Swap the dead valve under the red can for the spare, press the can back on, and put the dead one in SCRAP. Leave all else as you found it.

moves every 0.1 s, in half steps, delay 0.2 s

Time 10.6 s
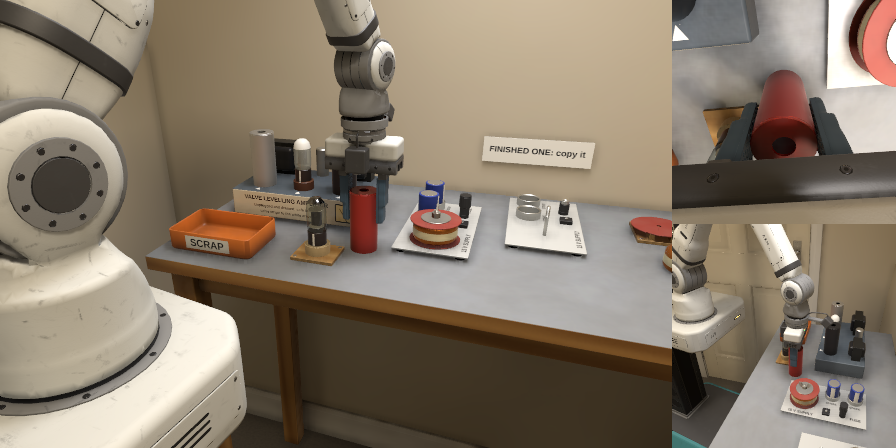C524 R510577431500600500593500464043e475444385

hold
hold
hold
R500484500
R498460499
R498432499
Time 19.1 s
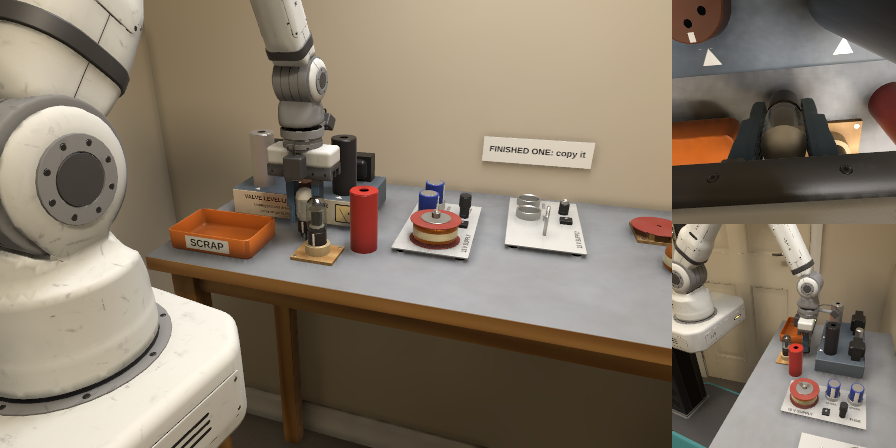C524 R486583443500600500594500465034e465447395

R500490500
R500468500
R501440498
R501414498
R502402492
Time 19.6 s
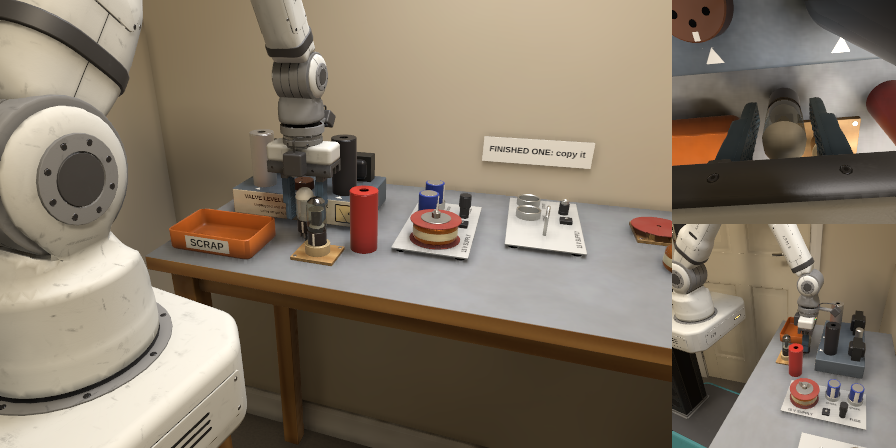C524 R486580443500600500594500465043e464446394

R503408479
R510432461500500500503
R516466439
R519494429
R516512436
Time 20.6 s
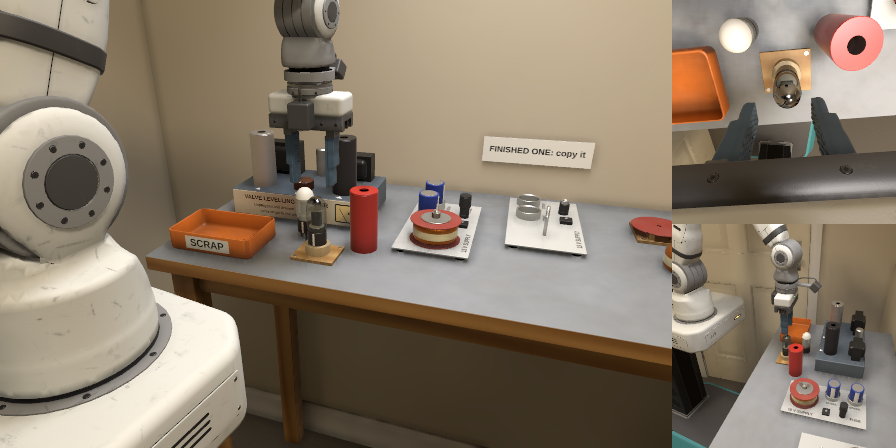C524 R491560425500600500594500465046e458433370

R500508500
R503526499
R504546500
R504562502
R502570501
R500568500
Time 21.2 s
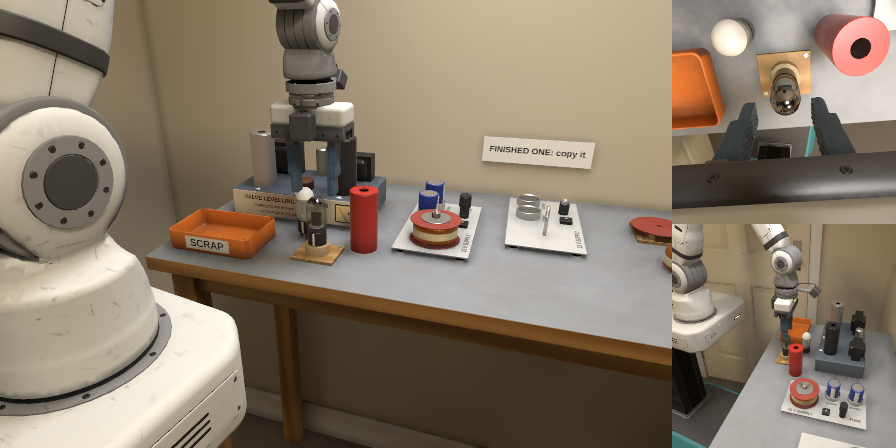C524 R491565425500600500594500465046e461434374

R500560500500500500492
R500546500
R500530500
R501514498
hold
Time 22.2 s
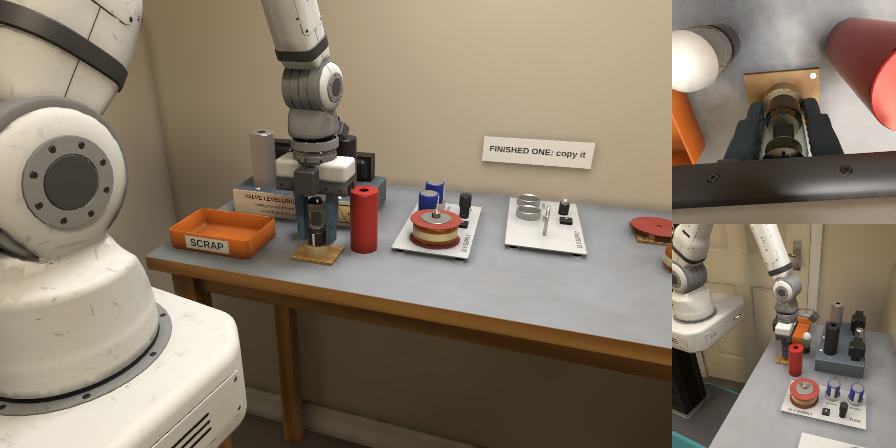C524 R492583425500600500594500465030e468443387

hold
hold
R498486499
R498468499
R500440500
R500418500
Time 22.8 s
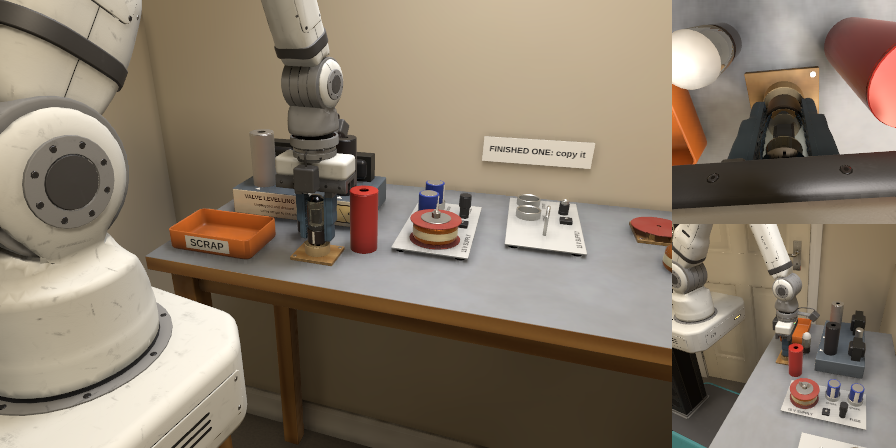C524 R491581425500600500594500465029e468442386

R500402504
R497400512
R493412532
R492430554
R488458579
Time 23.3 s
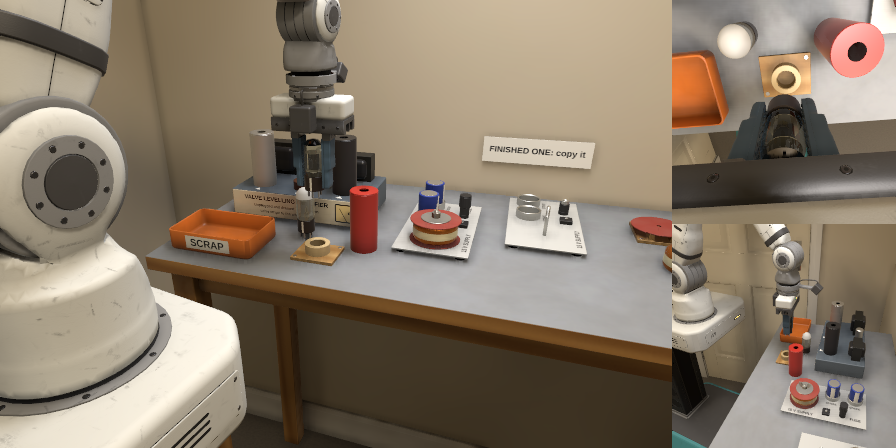C524 R491558427500600500594500465029e459434372

R485482595
R480502604
R480512604
R483524599
R486534589
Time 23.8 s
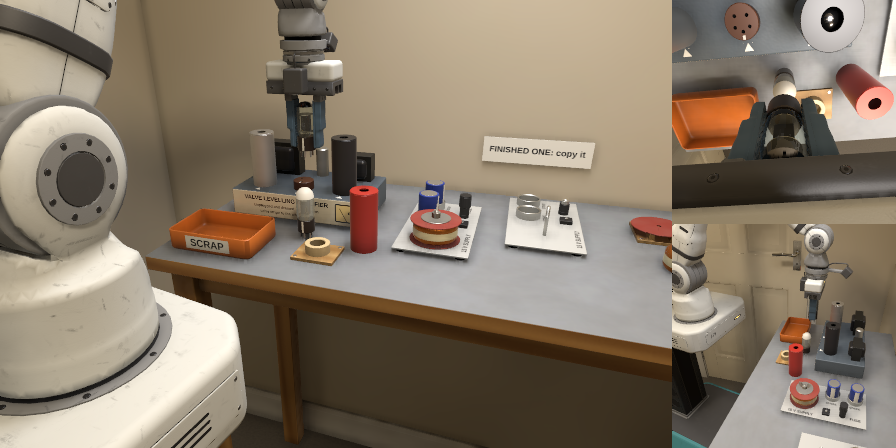C524 R487551450500600499594500465029e458436379

R489540564
R494538535
R498522513
R499508502
hold
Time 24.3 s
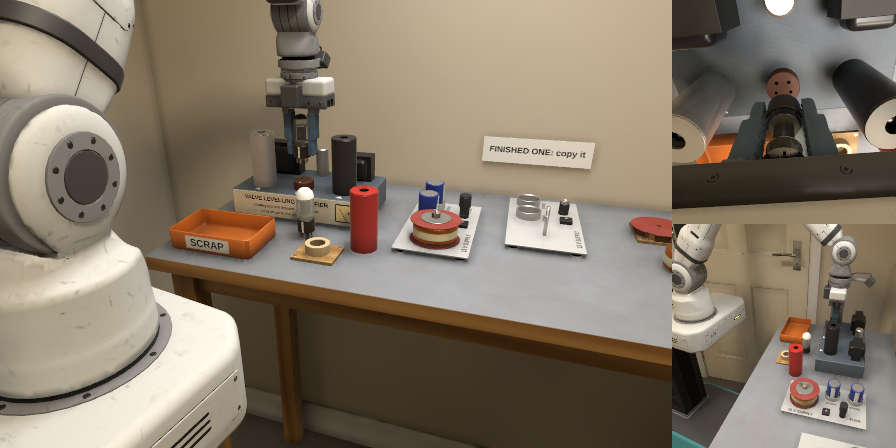C524 R484560467500600499594500465029e460446396

hold
hold
hold
R501498498
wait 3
R500516500
R499532502
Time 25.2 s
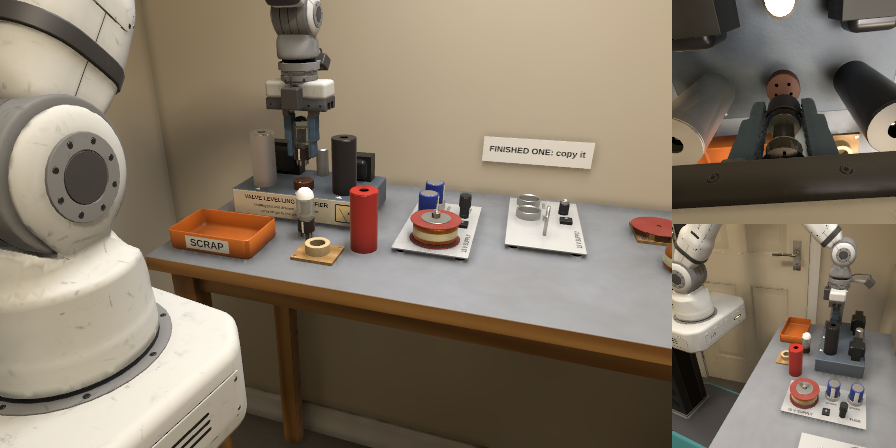C524 R484560467500600500594500465029e460446396

R501536503
R499526502
R500518500
R500514500
R500514500
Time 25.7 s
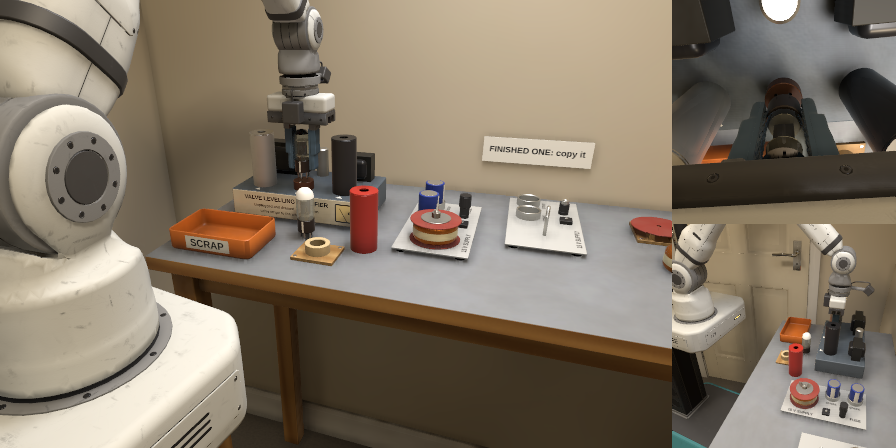C524 R484567467500600500594500465029e461449399

R500514500
R500512500
hold
hold
R500514500
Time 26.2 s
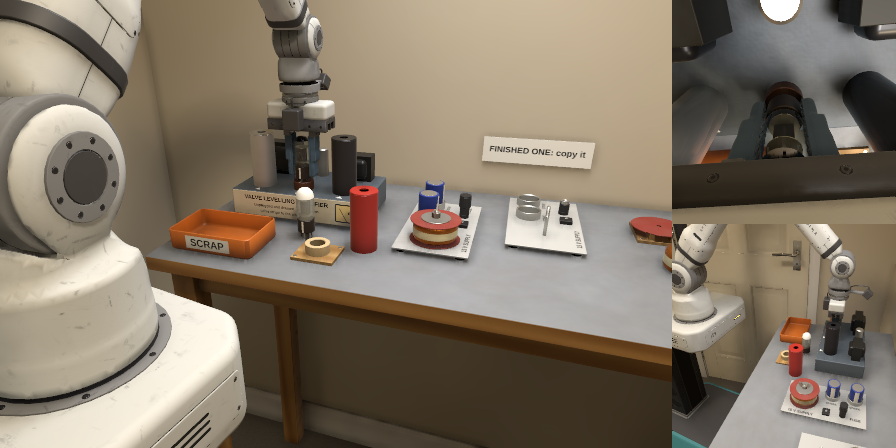C524 R484569467500600500594500465029e461450400

R500522500
R500526500
R500528500
R500524500
R500526500
hold
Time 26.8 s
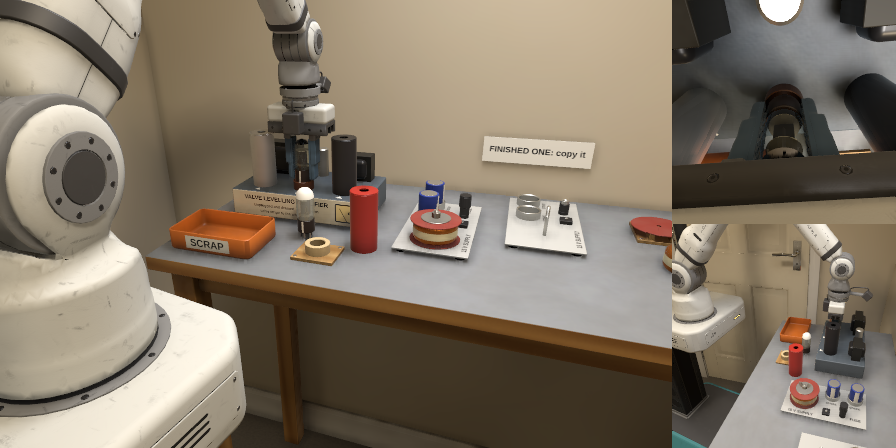C524 R484571467500600500594500465029e462450401

hold
R500516500
R500506500
R500500500
R500496500
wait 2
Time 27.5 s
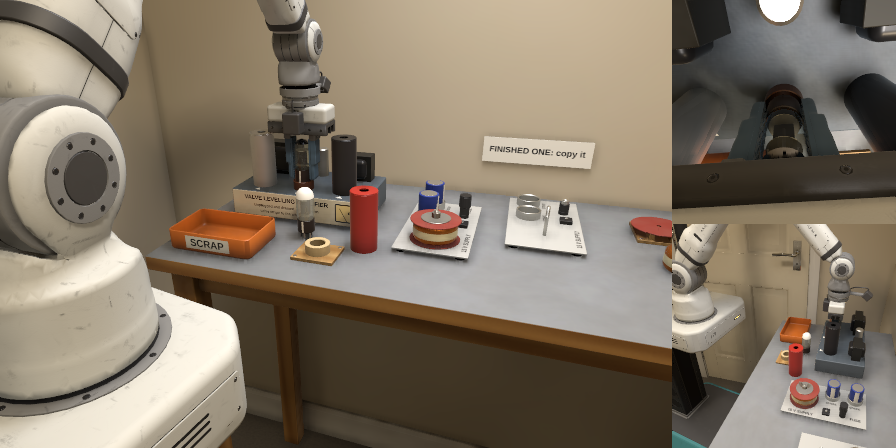C524 R484571467500600500594500465029e461450401

R500496500500500500516
hold
hold
hold
hold
hold
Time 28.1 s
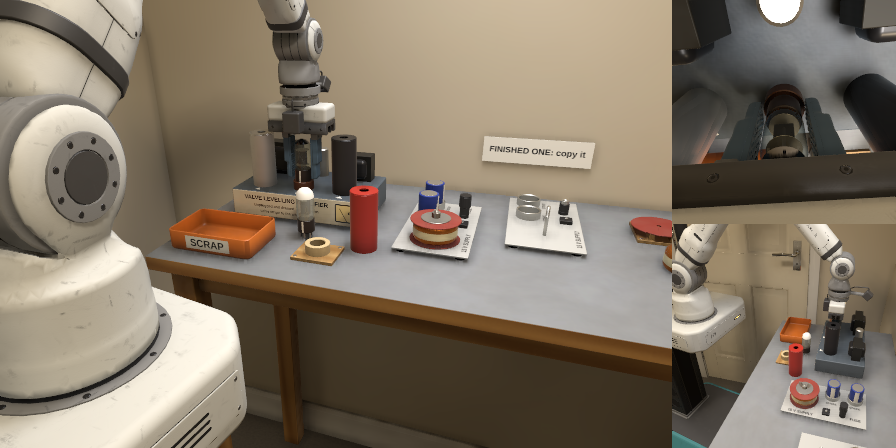C524 R484570467500600500594500465041e461450401

R501486498
R501462498
R500432500
R498408499
R501400498
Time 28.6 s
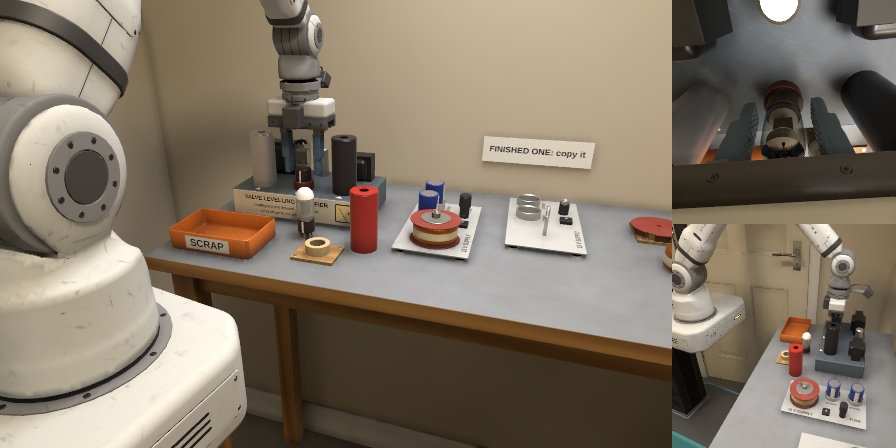C524 R484567467500600500594500465045e461448399

R504404493
R513428482500500500504
R524462465
R538496445500500500507
R550524429
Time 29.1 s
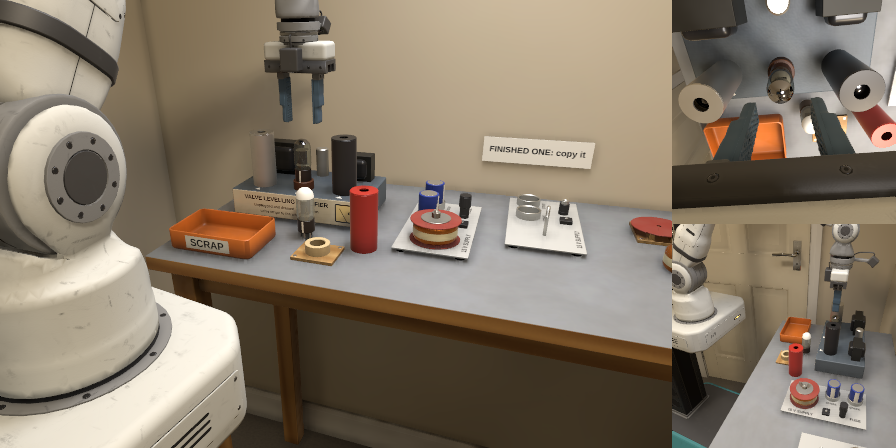C524 R485544466500600500594500465048e458440388

R557538421500500500505
R558544417
R558544417498500499505
R557544416
R549538426500500500503
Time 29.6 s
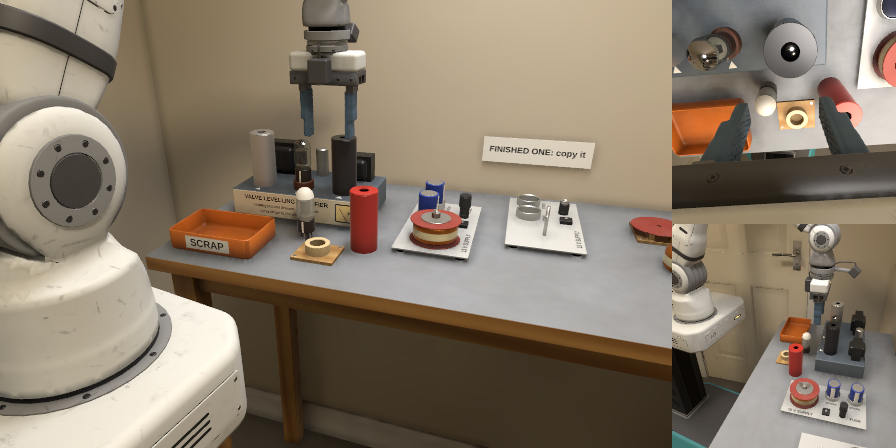C524 R498549448500600501594501465060e462437379

R539528443500500500500
R524518465
R510508485
hold
hold
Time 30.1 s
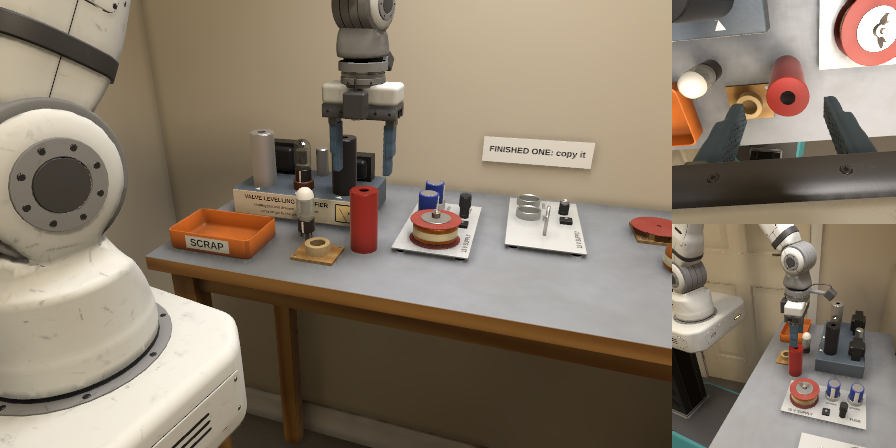C524 R510558431500600500594501465068e468437375

hold
hold
R502524501
R502550501
R502570501
R500574500500500500485
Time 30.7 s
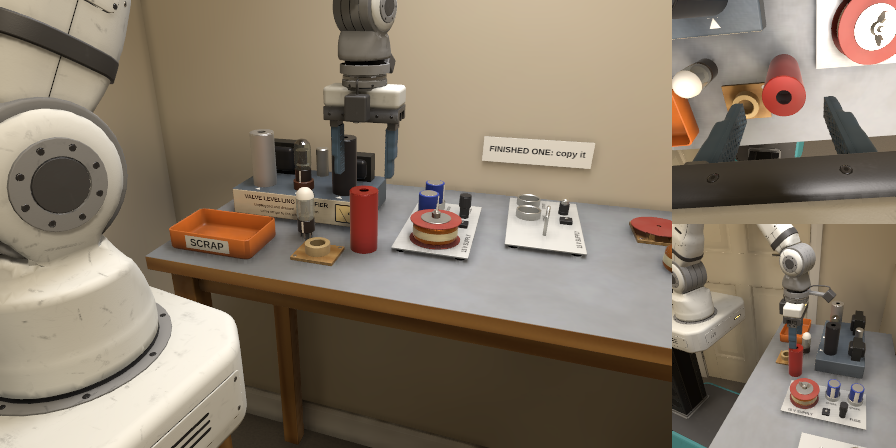C524 R510559430500600500594500465068e468437376

R498562499
R500544500
R500522500
hold
hold
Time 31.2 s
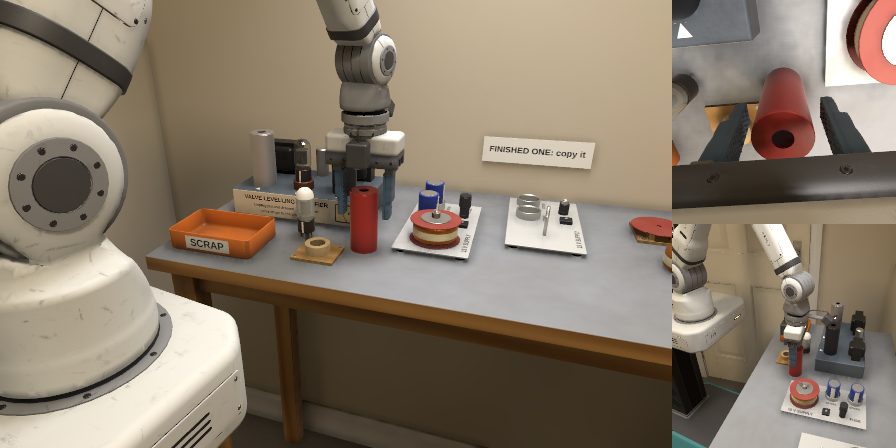C524 R510576431500600500594500465057e475444385

R498500499500500500478
R500500500
hold
hold
hold
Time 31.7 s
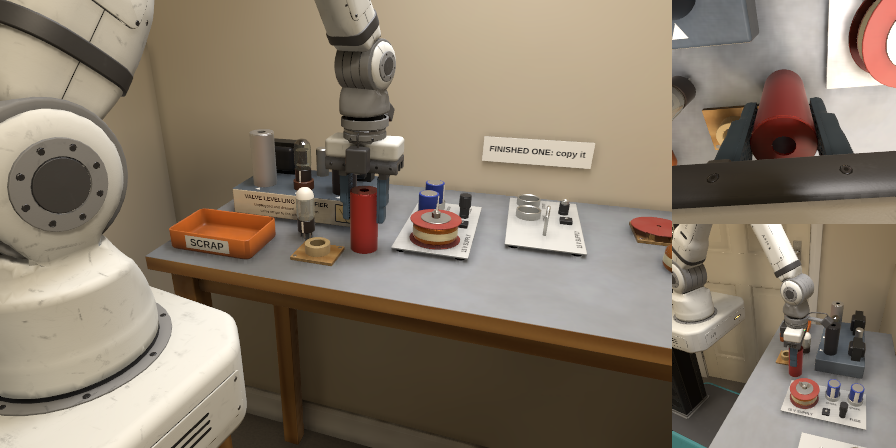C524 R510577431500600500594500465044e475444385

hold
R500476500
R500450500
R498422499
R498406499
R500396500
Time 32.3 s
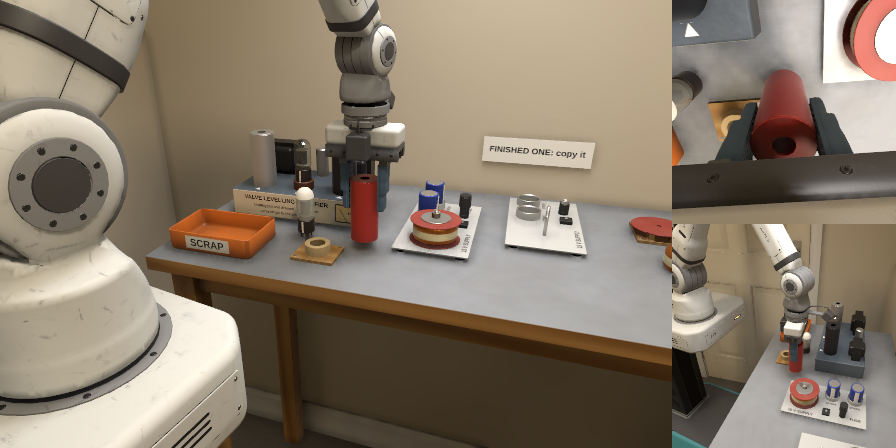C524 R510570430500600500594500465043e473442382

R500396500
R494398508
R487402518
R473412538
R462426555
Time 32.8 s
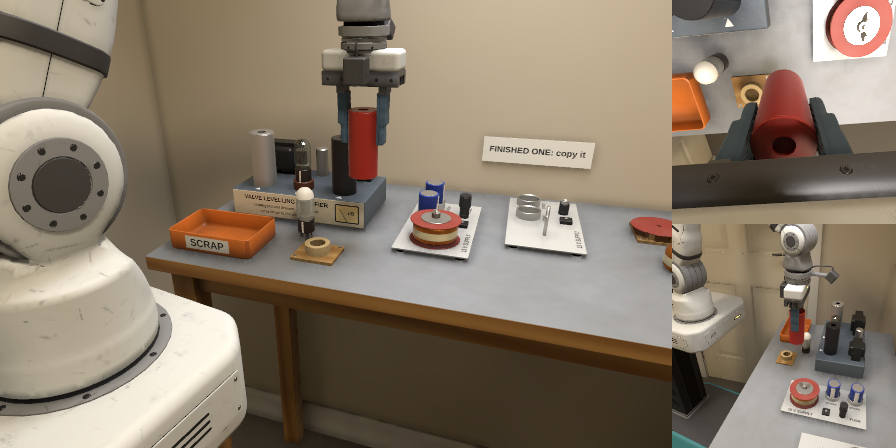C524 R509543432500600500594500465043e463434370

R452448570
R446464578
R442476583
R440484582
R443492581
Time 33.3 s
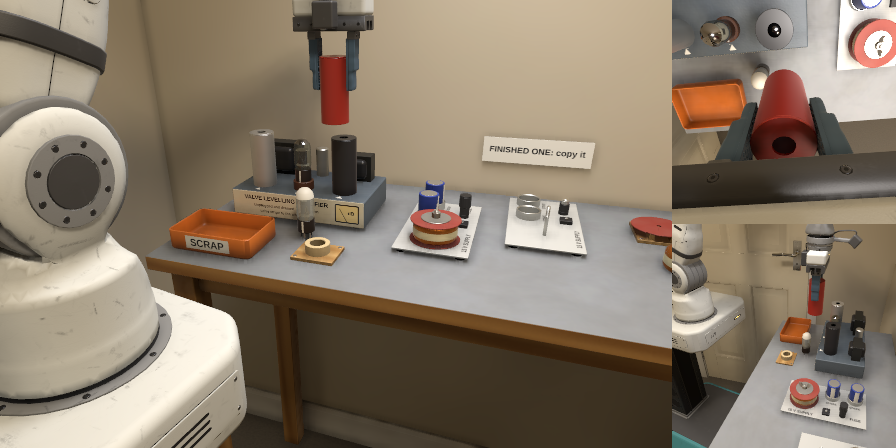C524 R498528448500600500594500465043e458433371

R448500575
R463512553
R477520529
R490516511
hold
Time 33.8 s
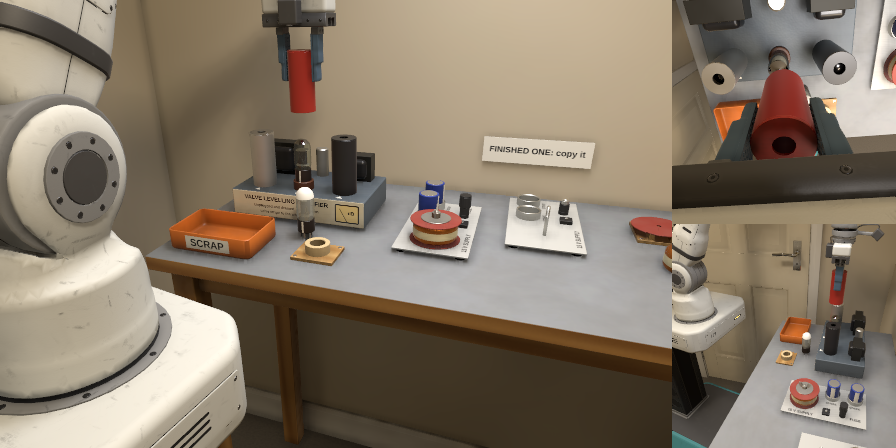C524 R485528466500600500594500465043e456437383

hold
hold
R501522498
R500546500
R500564500
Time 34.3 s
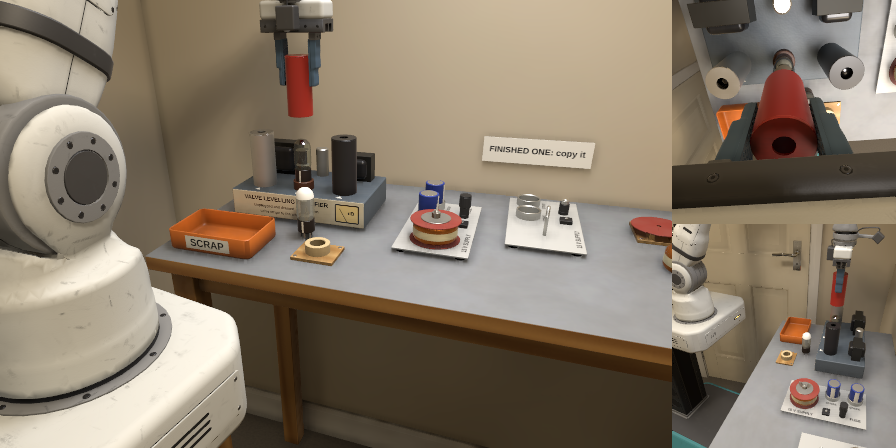C524 R484530467500600500594500465043e456438384

R500570500
R499572497
R500570500
R500566500
R500560500
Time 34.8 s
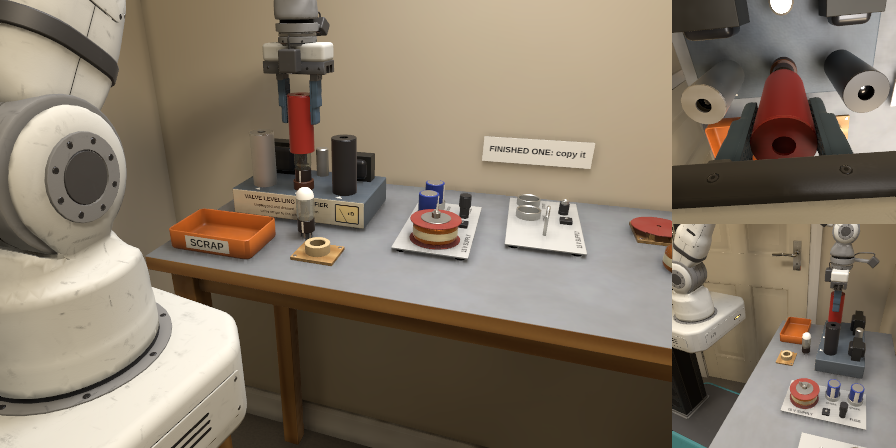C524 R484547467500600500594500465043e458441389

R500546500
R500532500
R498524499
R498522499
R500514500
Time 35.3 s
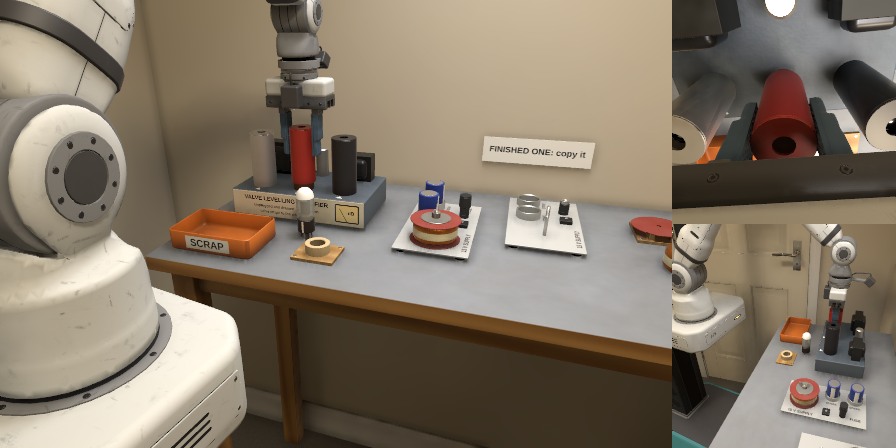C524 R484560467500600500594500465043e460446396

hold
hold
hold
R500506500
R500514500
R500520500
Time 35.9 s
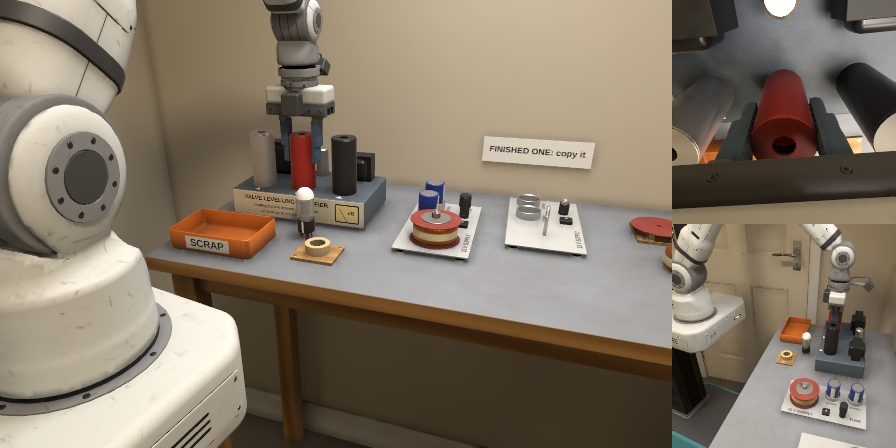C524 R484563467500600500594500465043e460447397

R500526500
R500528500
R501530498
hold
hold
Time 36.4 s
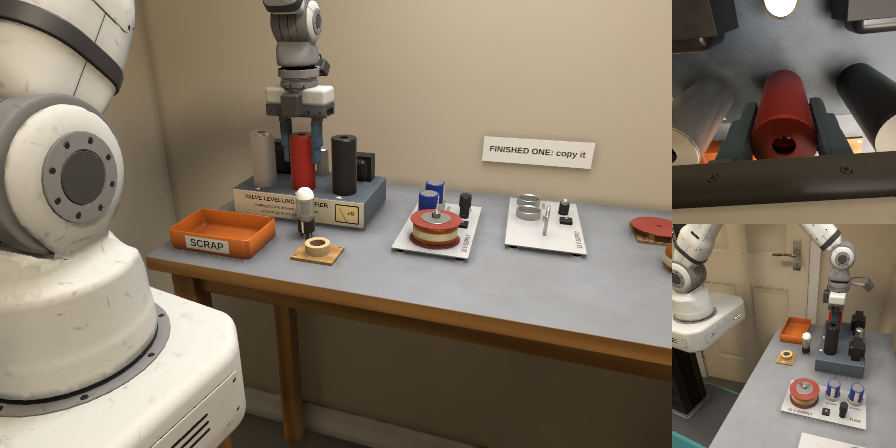C524 R484563467500600500594500465043e460447398

R501518498
R501506498
R501500498
R501496498
hold
hold
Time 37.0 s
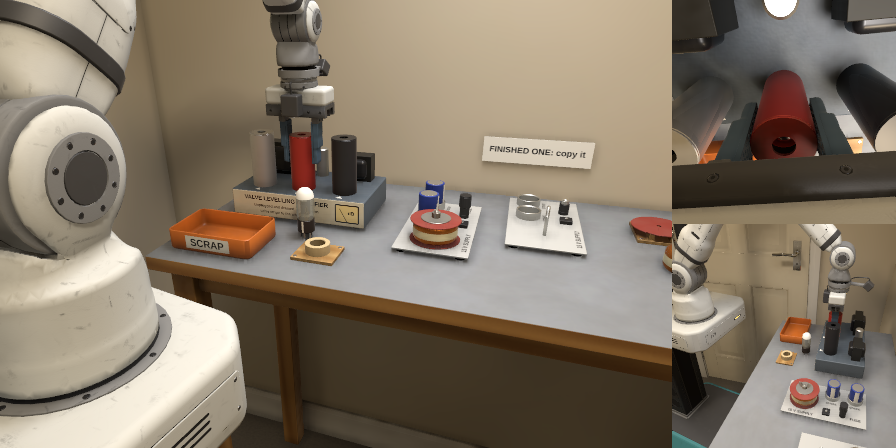C524 R484563467500600501594500465043e460447397

R500498500500500500500
hold
hold
hold
R500500500500500500516
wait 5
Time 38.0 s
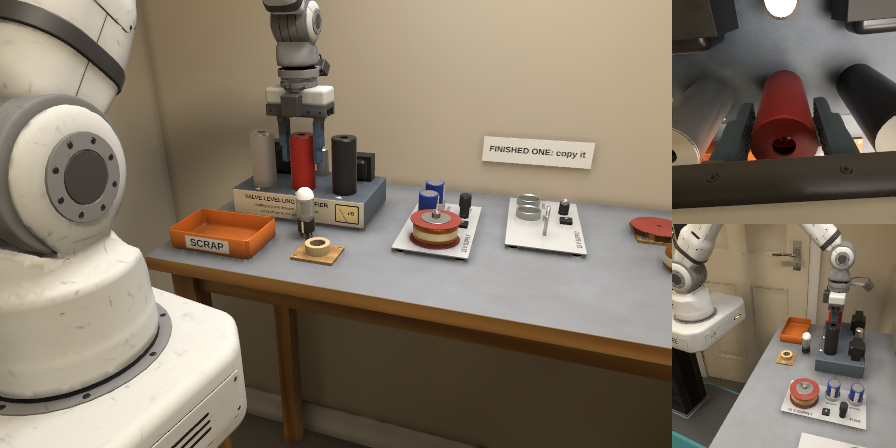C524 R484563467500600501594500465055e460447397

R501490498
R501464498
R499438497
R498418495
R501420485497500501497
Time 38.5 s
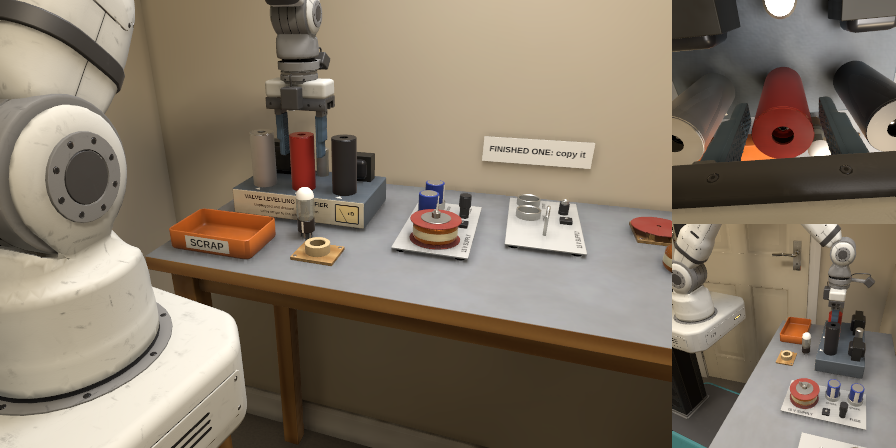C524 R484558467500600501594500465059e460446395

R503444470
R506478452500500500490
R506512429
R507538417500500500497
R507562421
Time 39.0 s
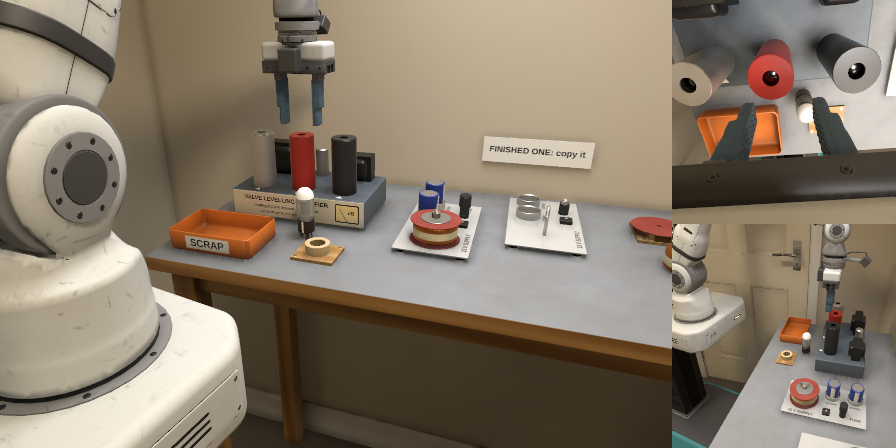C524 R485545459500600500594500465049e457439385

R506570438
R502564463
R501546485
R500524496
hold
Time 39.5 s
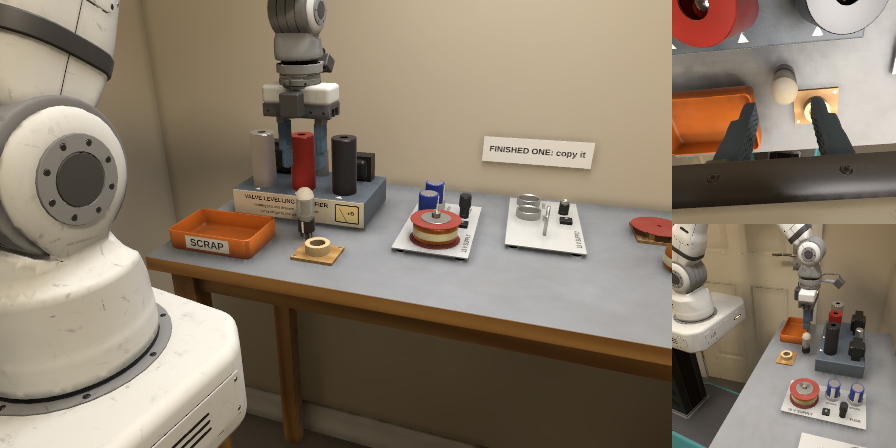C524 R486560443500600500594500465046e458437381

hold
hold
hold
R500516500
R500536500
R499556502
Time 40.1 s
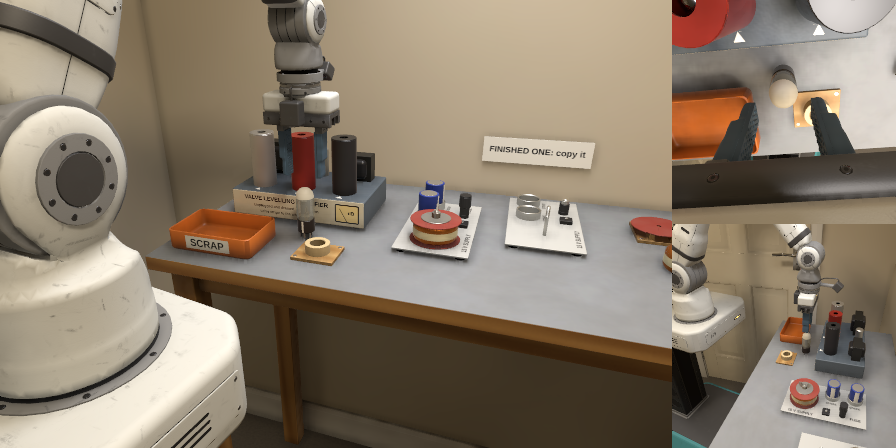C524 R486562443500600500594500465046e459438382

R499564502
R500562500
R501556498500500500493
R501544498
R500532500
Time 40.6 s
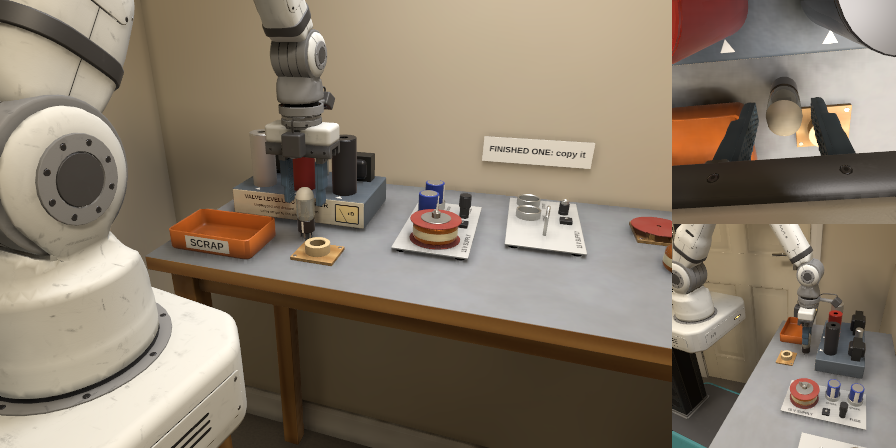C524 R486574443500600500594500465046e463443391

R500516500
hold
hold
R500498500500500500483
hold
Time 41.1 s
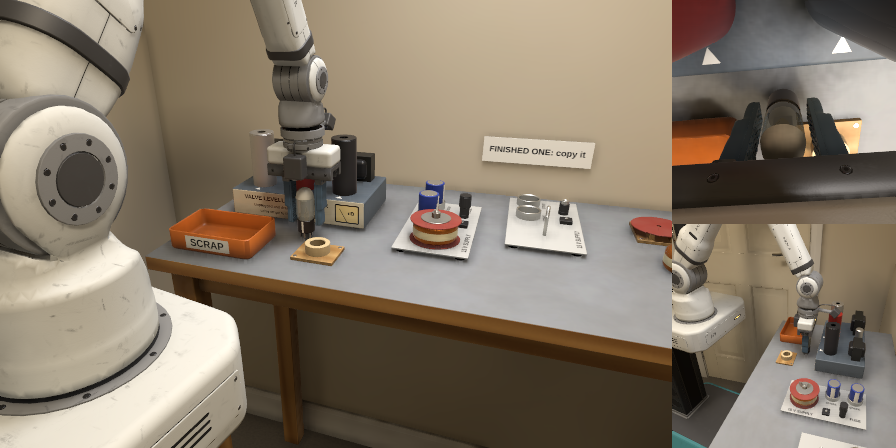C524 R486583443500600500594500465039e465447395

hold
hold
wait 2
R500476500
R498450499
R489426499
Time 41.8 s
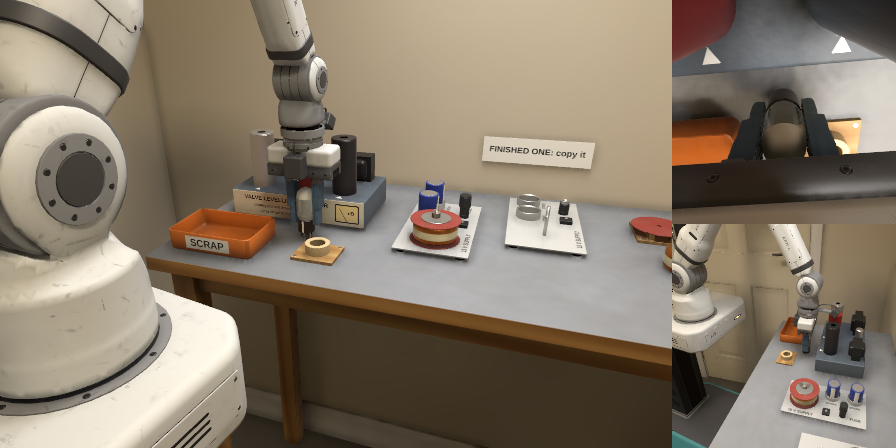C524 R486583443500600500594500465030e465447395

R477416498
R455426496
R435446493
R415472492
R402494490
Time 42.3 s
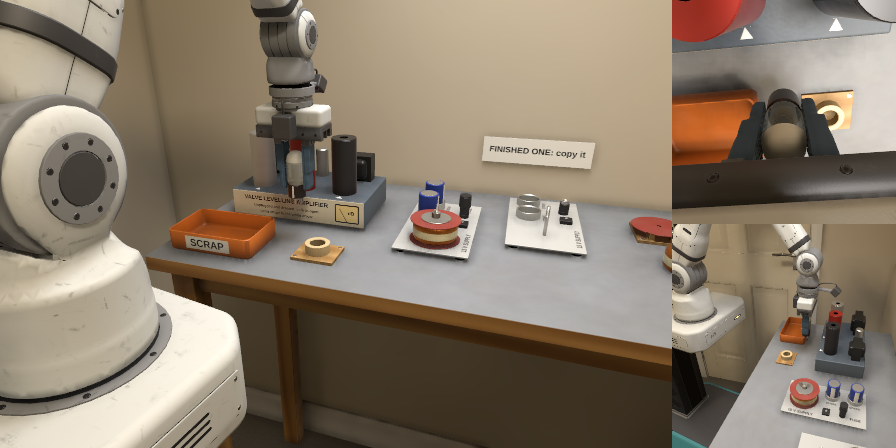C524 R481565443500600500594500465030e458438384

R402514490
R413526491
R441534493
R469534496
R487524498
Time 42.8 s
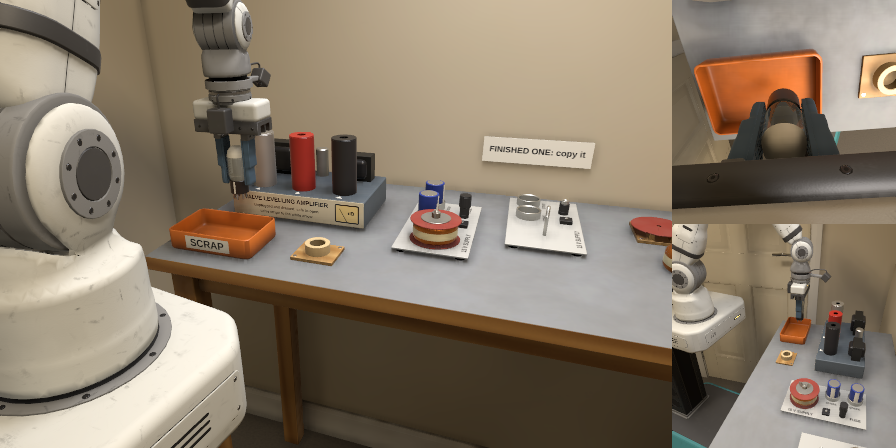C524 R458565440500600500594500465030e447435380

hold
hold
hold
R502518501
R500538500
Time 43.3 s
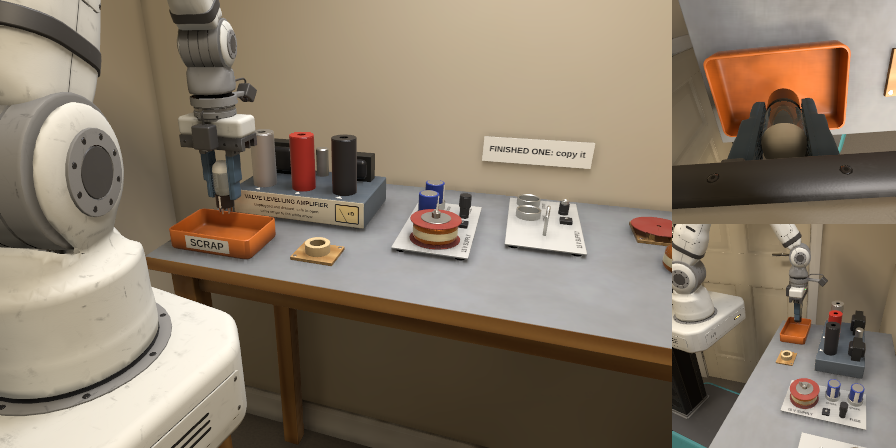C524 R453570440500600500594500465030e446437384

R500550500
R500548500
R501538498
R501526498
R500512500
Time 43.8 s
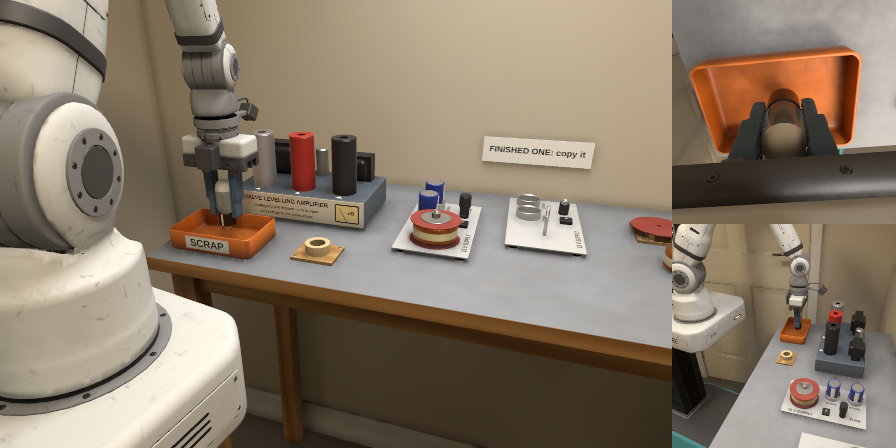C524 R453579440500600500594500465030e447441391

hold
hold
R500500500
hold
hold
hold
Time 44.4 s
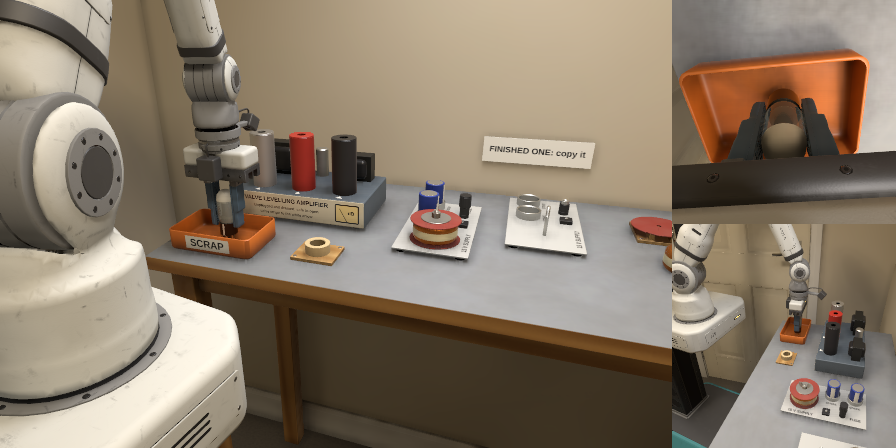C524 R453582440500600500594500465030e447442393

R500500500500500500516
hold
hold
hold
R500492500
R500474500
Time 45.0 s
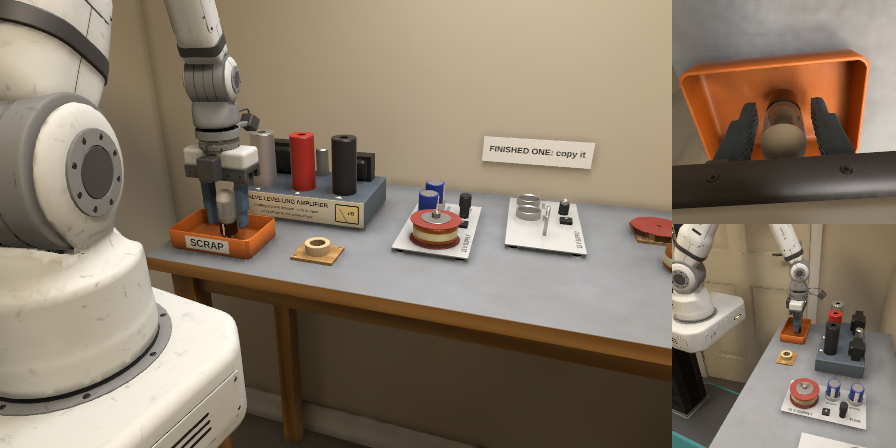C524 R453582440500600500594500465046e447442393

R500448500
R500424500
R499408497
R498402495
R495404487
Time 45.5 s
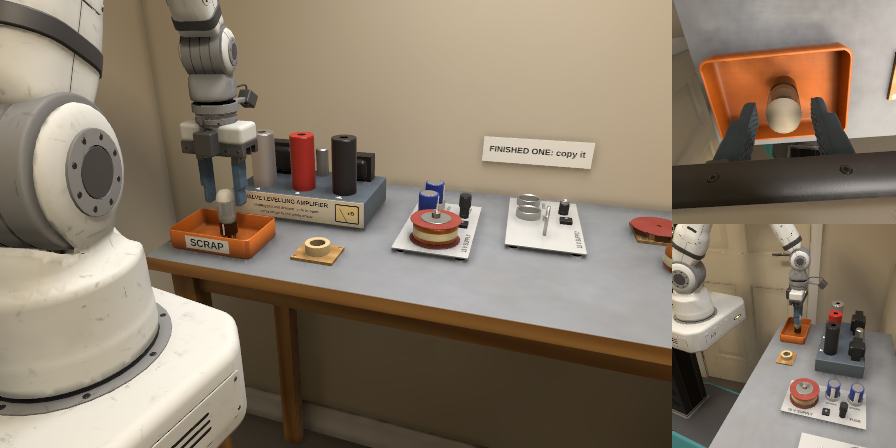C524 R453570440500600500594500465046e446438386

R490414471
R484428459
R484450459
R488470470
hold
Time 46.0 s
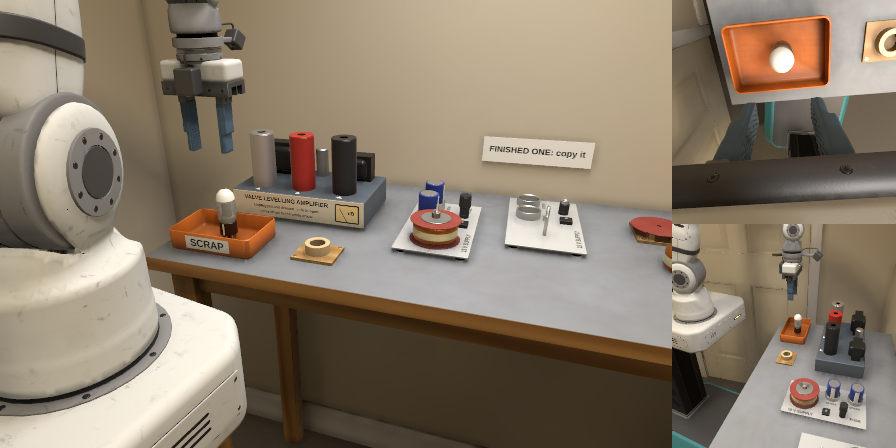C524 R451547433500600500594500465046e443429364

R499496497
hold
hold
hold
hold
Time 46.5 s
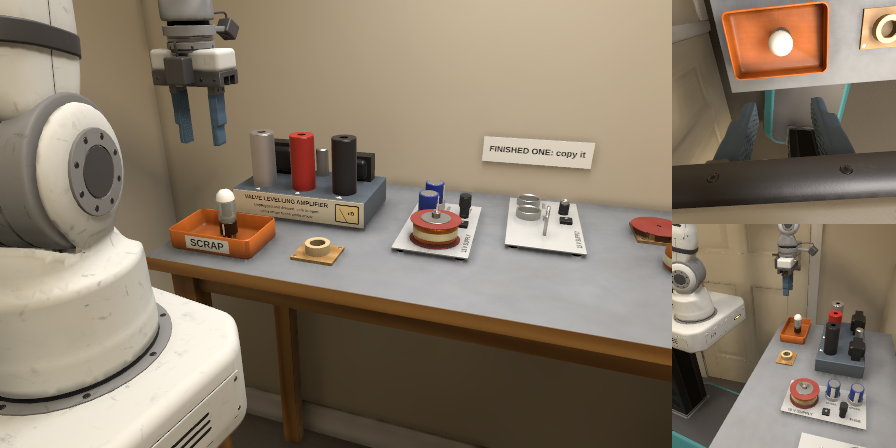C524 R450545430500600500594500465046e442428358

hold
hold
hold
hold
hold
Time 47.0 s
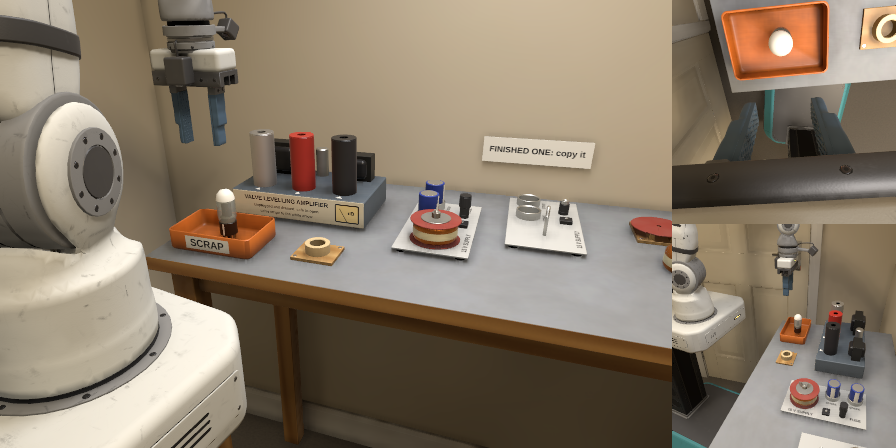C524 R450545430500600500594500465046e442428358

hold
